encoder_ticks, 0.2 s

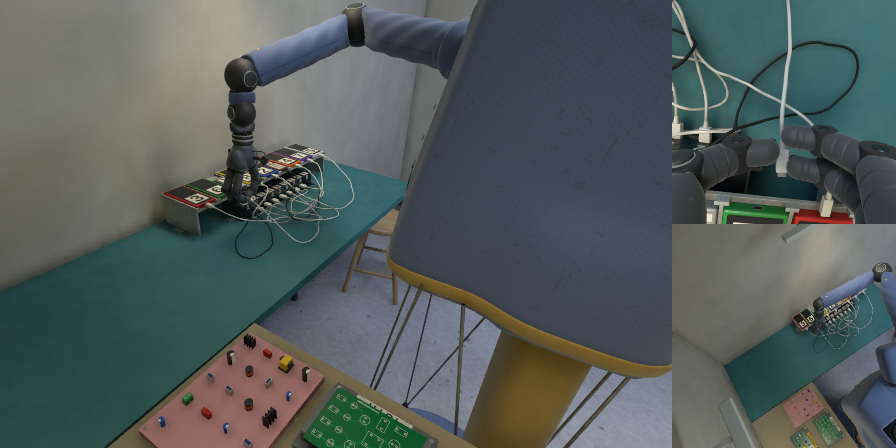R joints 98 30 -111 106 -68 3 71, 721 -91 114, -1 7 -100, -8 99 7, 3, tips 0 -16 158, 15 7 160, -15 13 159. Torso joints 748. Base. Camera -7 686 629, 40 -77 -49, -87 -49 5
3158,2394,787,3258,1270,2077,2853,3,0,-16,158,15,7,160,-15,13,159,748,0,0,2048

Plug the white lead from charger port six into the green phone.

3157,2398,783,3226,1274,2079,2870,0,0,-5,151,15,-2,154,-15,5,155,743,0,0,2048
